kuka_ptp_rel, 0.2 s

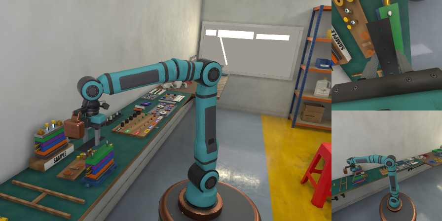R joints -23 1 98 0 80 -44, 624 239 963, 1 0 -100, -92 39 -1, 43. Base. Camera 435 1218 1442, -11 -94 -32, -99 9 6

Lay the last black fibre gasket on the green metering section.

PTP_REL {A1 -0.02, A2 -1.62, A3 2.40, A4 0.01, A5 -0.75, A6 0.01}
GRIP(38.6)
